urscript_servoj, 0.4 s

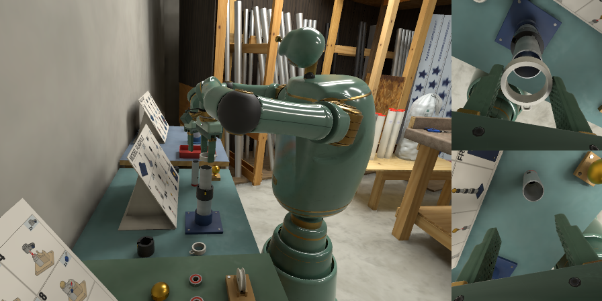R joints 97 44 -91 111 -126 107 77, 461 -185 199, -1 0 -100, -70 -72 0, 62. L joints 108 30 -91 114 133 -109 141, 419 87 263, 0 0 -100, 36 -93 0, 52. Torso joints 288. Base. Camera 433 919 575, -8 -94 -33, -100 6 7
servoj([1.6974, 0.7699, -1.5847, 1.9386, -2.2036, 1.8760, 1.3418]) # right
rq_move(112) # right
servoj([1.8842, 0.5175, -1.5909, 1.9885, 2.3265, -1.9067, 2.4524]) # left
rq_move(134) # left
set_torso([0.288])
set_base([0.000, 0.000, 0.0000])

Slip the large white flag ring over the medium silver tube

servoj([1.8306, 0.5223, -1.6050, 1.9904, 2.2551, -1.8814, 2.4353]) # left
rq_move(157) # left
